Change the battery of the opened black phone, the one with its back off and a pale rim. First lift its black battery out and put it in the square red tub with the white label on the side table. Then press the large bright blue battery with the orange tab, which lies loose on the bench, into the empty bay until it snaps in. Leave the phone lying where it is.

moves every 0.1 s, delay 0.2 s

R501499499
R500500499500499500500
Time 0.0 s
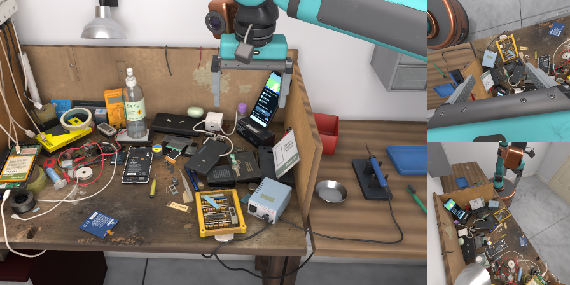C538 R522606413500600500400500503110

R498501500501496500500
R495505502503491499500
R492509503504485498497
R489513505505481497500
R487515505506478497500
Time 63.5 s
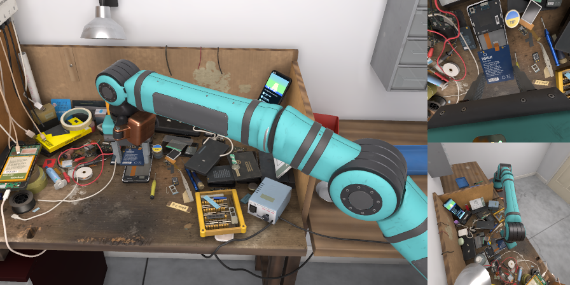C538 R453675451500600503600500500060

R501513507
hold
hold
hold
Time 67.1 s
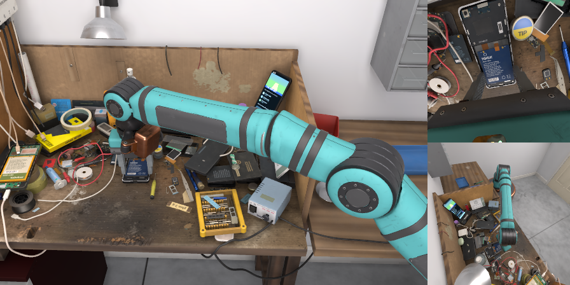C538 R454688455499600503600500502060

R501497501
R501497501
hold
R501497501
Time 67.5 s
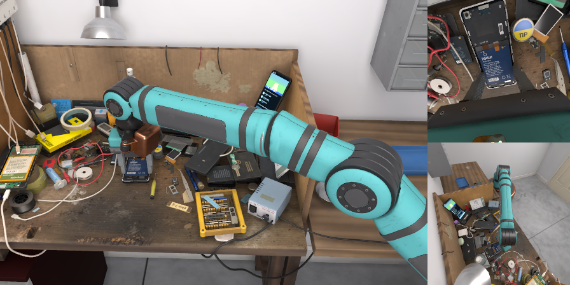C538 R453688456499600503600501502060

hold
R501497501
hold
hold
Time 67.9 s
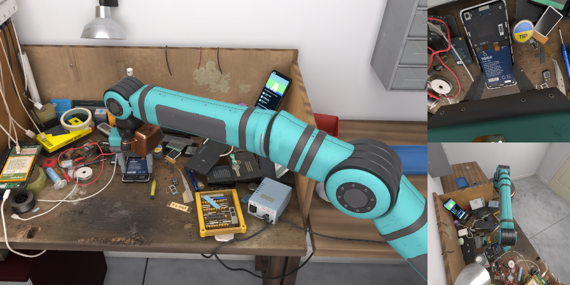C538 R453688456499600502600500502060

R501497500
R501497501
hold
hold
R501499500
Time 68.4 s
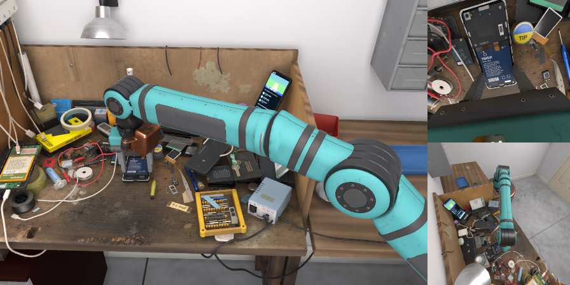C538 R453687457499600502600501502060

R501499500
R501499501
hold
hold
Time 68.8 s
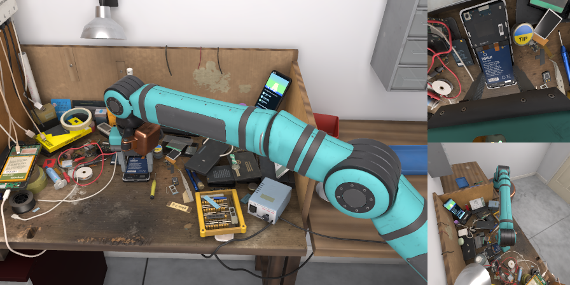C538 R453688457499600502600501502060

hold
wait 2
R501499500500499500510
R501499500500499500508
hold
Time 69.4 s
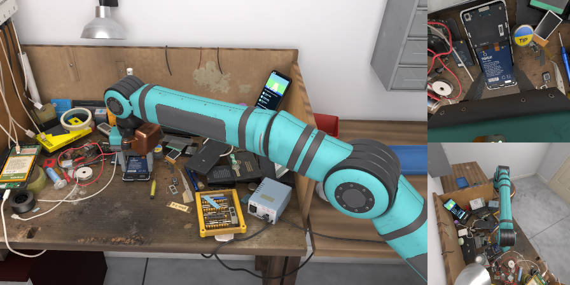C538 R453688457499600503600500502061

R501498499
R501496499
R501492499
R501487499500502501500
R500481499500504502500
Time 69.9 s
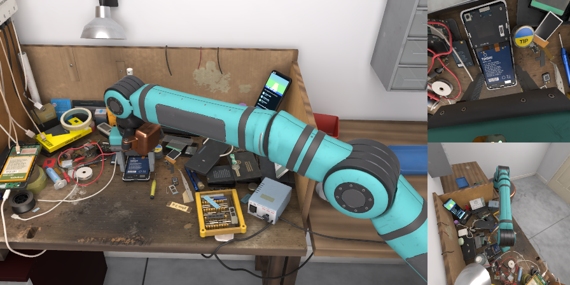C538 R453688457500600502600500503068

R500480500499508504505
R500484500498513506500
R500489501496518508500
R500493501495521509500
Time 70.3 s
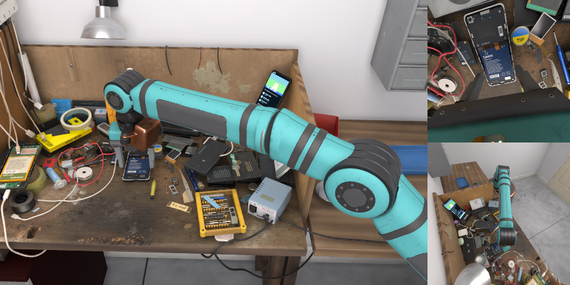C538 R453683458497600502600503497073

R500495502495523510504
R500496502494523510500
R499496501494523510500
R499496501493523509500
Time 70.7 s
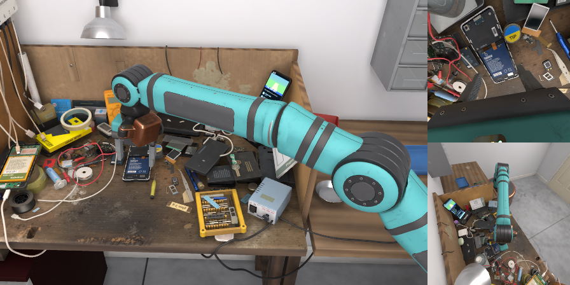C538 R453681458488599499596512474077

R499496501493523509503
R500495502492523509500
R500496502492523509500
R500496502492523509500
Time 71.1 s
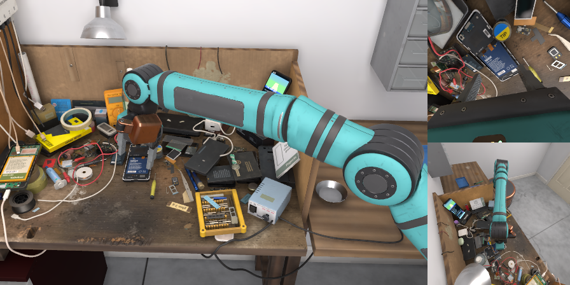C538 R452680459477597496585518450080

R500495501491523509503
R500496502491523508500
R499496502491523508500
R500496502490523508500
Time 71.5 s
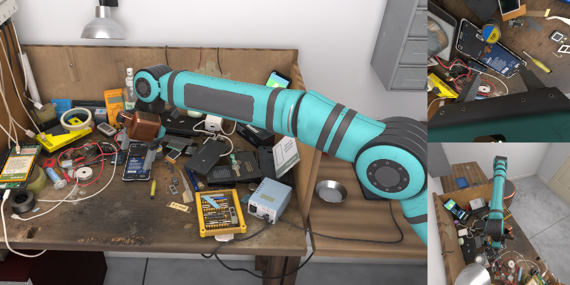C538 R452680460467594494567519428083

R500495502490523508504
R500496503490523508500
R500495503490523508500
R500495502489522508500
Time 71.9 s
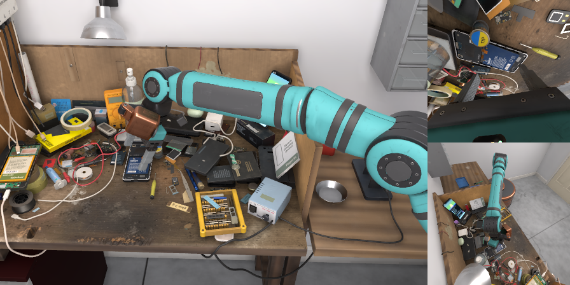C538 R452679461457590493545515412087

R500495502489522507503
R500497502489522507500
R500499502490520506500
R501501501492516505500
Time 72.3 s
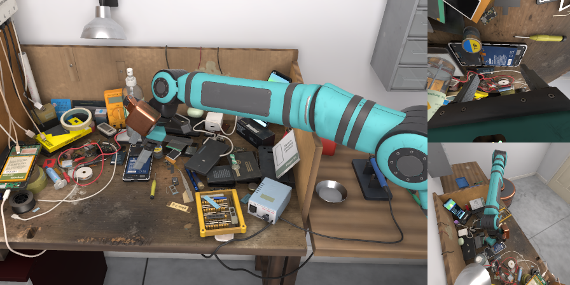C538 R451678462449586495521506402090

R501503501494511504500
R500506500
R500505500499503501503
R500502499500501501500
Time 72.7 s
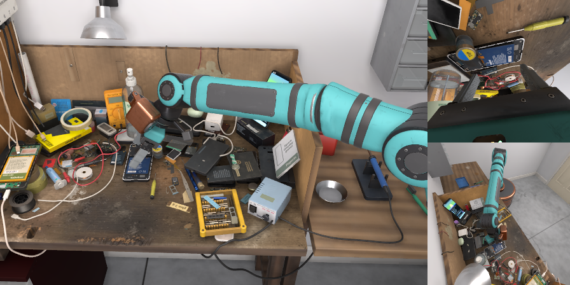C538 R451679462444582496503498400090

R501500499
hold
hold
hold
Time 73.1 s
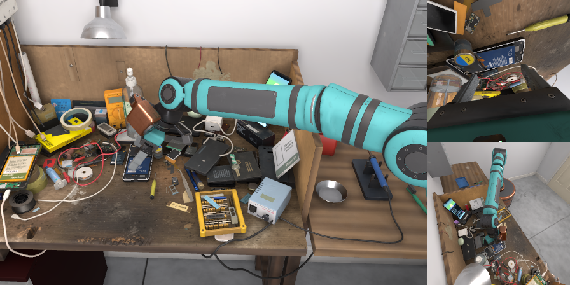C538 R451680462443582497502497400093

R501500499
R502503499
R503507499
R504511499500499500500
R503510499
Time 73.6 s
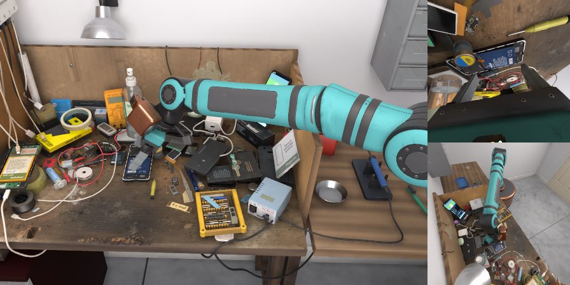C538 R451681462443582497502497400093

R503508499
R502504498
hold
hold
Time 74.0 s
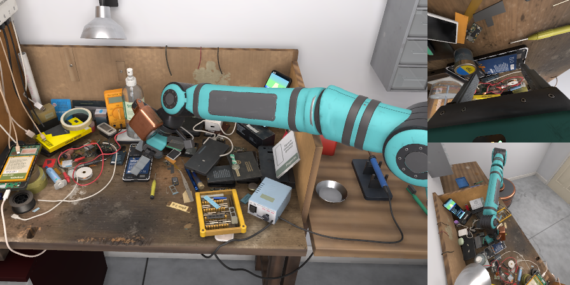C538 R452685462443582496503497400093

R501499499
hold
hold
hold
